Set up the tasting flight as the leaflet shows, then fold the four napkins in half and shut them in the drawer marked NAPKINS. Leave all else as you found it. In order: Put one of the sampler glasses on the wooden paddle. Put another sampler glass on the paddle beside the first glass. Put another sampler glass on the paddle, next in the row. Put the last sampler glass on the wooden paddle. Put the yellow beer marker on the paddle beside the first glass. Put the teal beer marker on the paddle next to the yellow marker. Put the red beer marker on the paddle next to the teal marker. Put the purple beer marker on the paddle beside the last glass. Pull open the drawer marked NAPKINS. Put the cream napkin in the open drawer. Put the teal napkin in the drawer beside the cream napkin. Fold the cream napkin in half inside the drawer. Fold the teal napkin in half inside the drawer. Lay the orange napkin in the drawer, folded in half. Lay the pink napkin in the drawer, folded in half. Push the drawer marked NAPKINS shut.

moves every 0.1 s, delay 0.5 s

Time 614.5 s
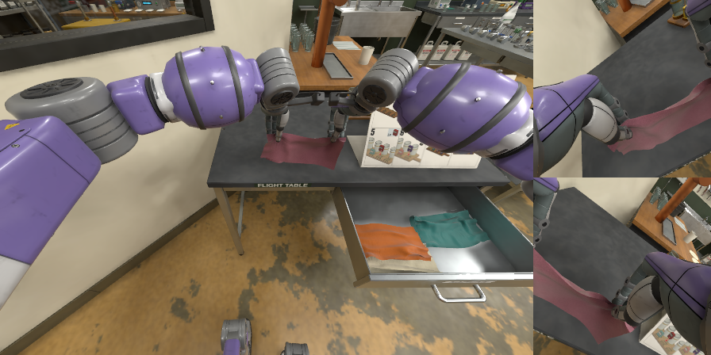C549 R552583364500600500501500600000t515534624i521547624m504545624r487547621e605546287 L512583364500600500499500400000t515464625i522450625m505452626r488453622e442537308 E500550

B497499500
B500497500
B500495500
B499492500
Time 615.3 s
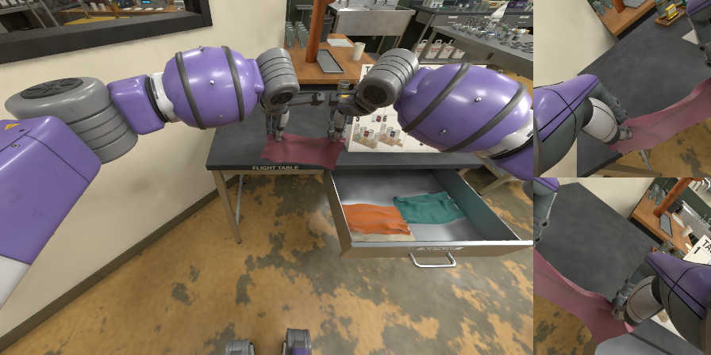C549 R553583363500600500501500600000t515534624i521547624m504545624r487547621e606546286 L512584364500600500499500400000t515464625i522450625m505452626r488453622e442537307 E500550

B498479500
B498476501
B497474501
B497472501
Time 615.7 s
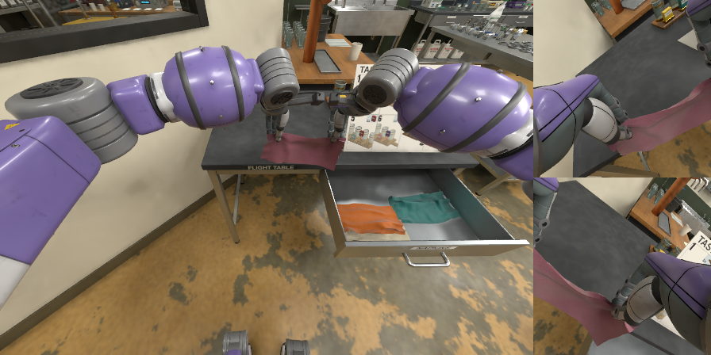C549 R552583363500600500501500600000t515534624i521547624m504545624r487547621e605546286 L512583364500600500499500400000t515464625i522450625m505452626r488453622e442537307 E500550

B497470500
B497469500
B497467500
B497465501
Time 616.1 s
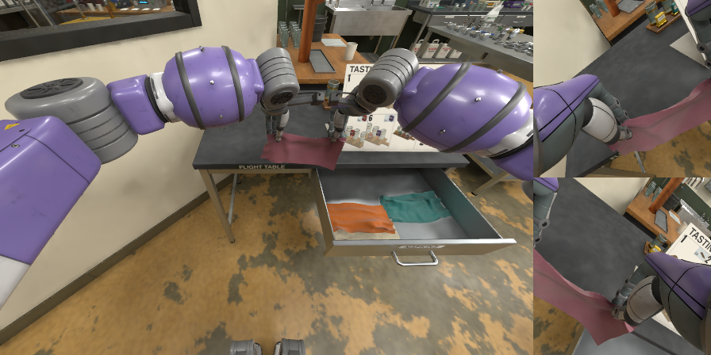C549 R552583363500600500501500600000t515534624i521547624m504545624r487547621e606546286 L512583364500600500499500400000t515464625i522450625m505452626r488453622e442537307 E500550

B497464501
B496462500
B496461500
B496460500
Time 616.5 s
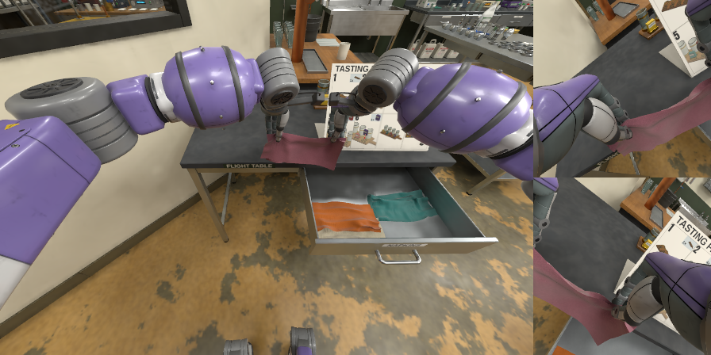C549 R552583364500600500501500600000t515534624i521547624m504545624r487547621e606546286 L512583364500600500499500400000t515464625i522450625m505452626r488453622e442537307 E500550

B496460501
B496459501
B496459501
B496457500
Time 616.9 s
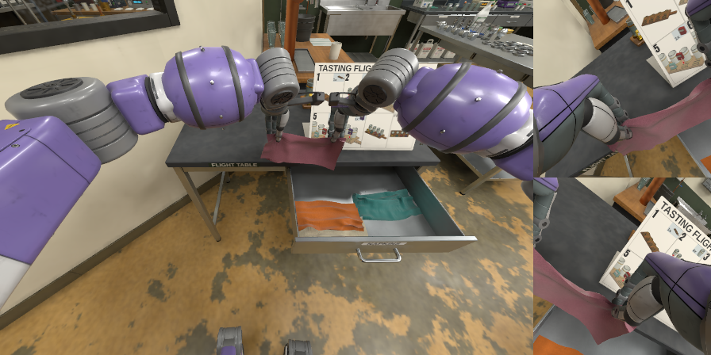C549 R552583364500600500501500600000t515534624i521547624m504545624r487547621e606546286 L512583364500600500499500400000t515464625i522450625m505452626r488453622e442537307 E500550

B496459500
B496458501
B496459501
B496459500
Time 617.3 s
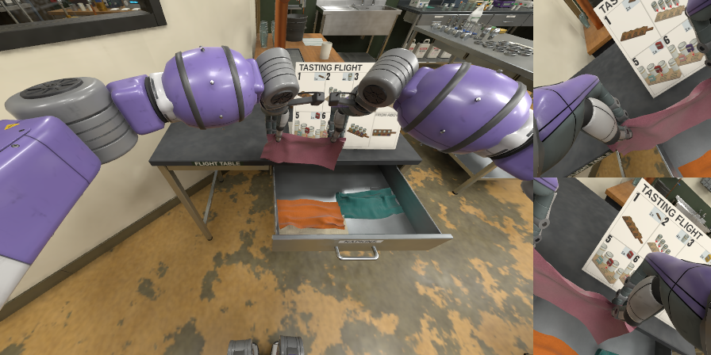C549 R553583363500600500501500600000t515534624i521547624m504545624r487547621e606546286 L512583364500600500499500400000t515464625i522450625m505452626r488453622e443537307 E500550

B497460500
B497461501
B496461501
B496462500
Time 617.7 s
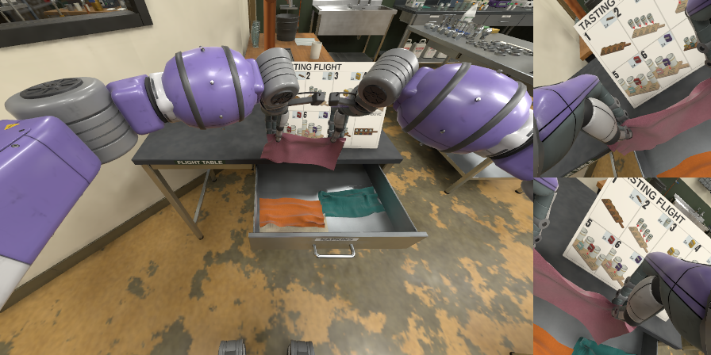C549 R552583364500600500501500600000t515534624i521547624m504545624r487547621e606546286 L512583364500600500499500400000t515464625i522450625m505452626r488453622e442537307 E500550

B497464500
B497466501
B497468501
B497469500
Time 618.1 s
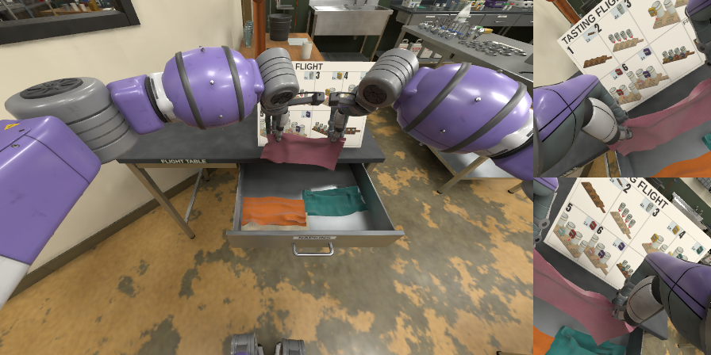C549 R552583363500600500501500600000t515534624i521547624m504545624r487547621e604546286 L512583364500600500499500400000t515464625i522450625m505452626r488453622e440537308 E500550

B497471500
B497473500
B498475501
B498478500
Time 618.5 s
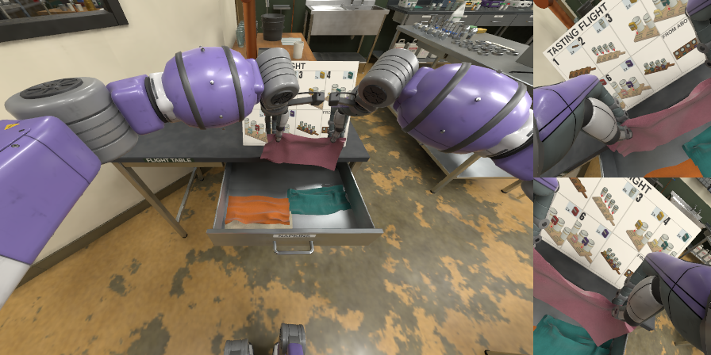C549 R552583364500600500501500600000t515534624i521547624m504545624r487547621e604546286 L512583364500600500499500400000t515464625i522450625m505452626r488453622e440537308 E500550

B498480500
B498482500
B499485501
B499488500
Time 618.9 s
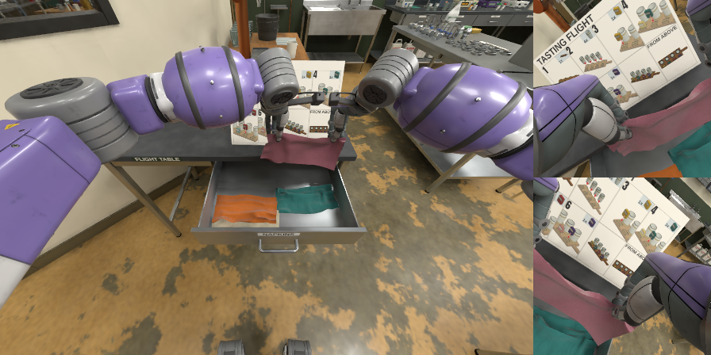C549 R552583364500600500501500600000t515534624i521547624m504545624r487547621e605546286 L512583364500600500499500400000t515464625i522450625m505452626r488453622e442537308 E500550

B499490500
B499493500
B499496500
hold
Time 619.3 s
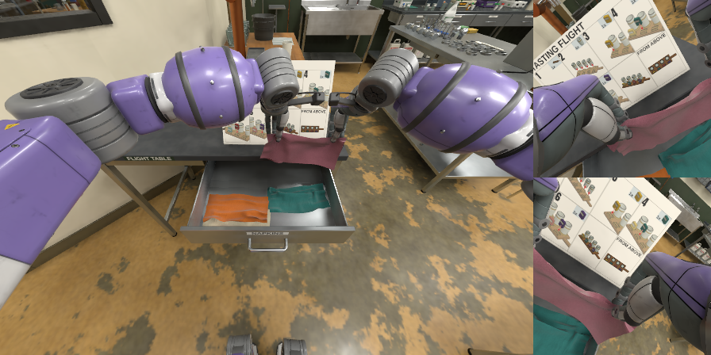C549 R552583364500600500501500600000t515534624i521547624m504545624r487547621e605546286 L512583364500600500499500400000t515464625i522450625m505452626r488453622e441537308 E500550

hold
hold
hold
hold
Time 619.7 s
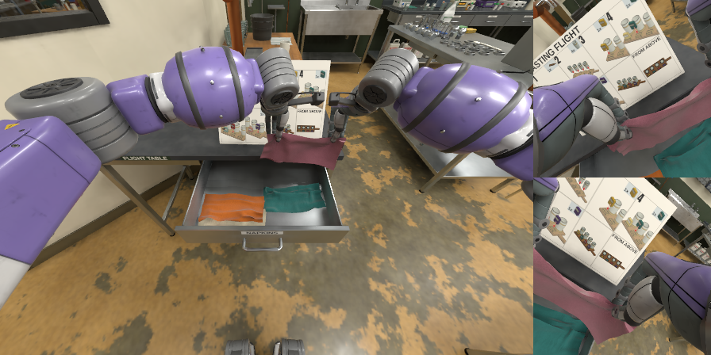C549 R552583364500600500501500600000t515534624i521547624m504545624r487547621e605546286 L512583364500600500499500400000t515464625i522450625m505452626r488453622e442537308 E500550

hold
hold
R500500499 L500500499
R499503494 L499503494
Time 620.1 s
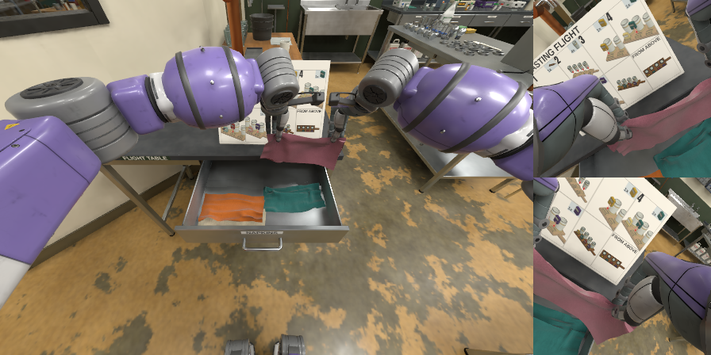C549 R552583364500600500501500600000t515534624i521547624m504545624r487547621e606546286 L512583364500600500499500400000t515464625i522450625m505452626r488453622e442537307 E500550

R498507487 L498506487
R497511478 L497511478
R497513472 L496513472500499500500
R496515469500499500500 L496515469
R496515470 L496514469e490506497
R496515470 L496515469
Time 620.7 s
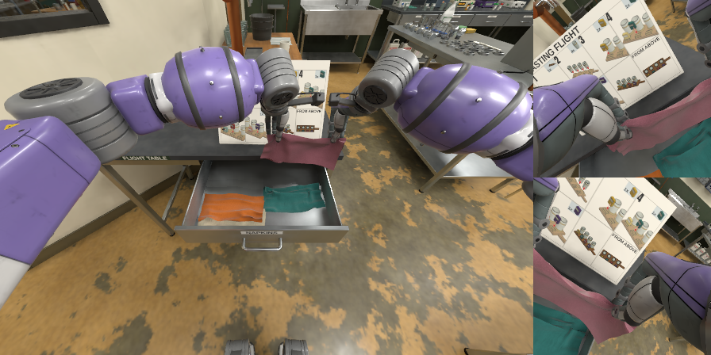C549 R552584362500600500501500600000t515534624i521547624m504545624r487547621e607546285 L512584362500600500499500400000t515464625i522450625m505452626r488453622e441538307 E500550

R497516472 L496516472
R498518475 L497518475499499501500
R498519479 L499519479
R499520484499499500500e505503492 L500520483
